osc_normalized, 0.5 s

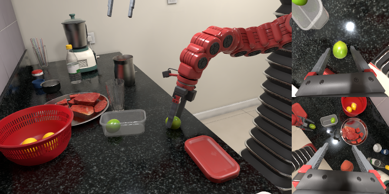R 688 -236 380, 33 29 -90, 75 -66 6, 80. L 607 72 27, 30 -5 -95, -76 -61 -21, 66. Camera 917 691 462, -29 -85 -44, -93 35 -6

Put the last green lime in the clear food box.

[0.000, 0.000, 0.000, 0.000, 0.000, 0.000, -1.00, -0.002, 0.002, -0.003, 0.003, 0.002, 0.000, -0.47]
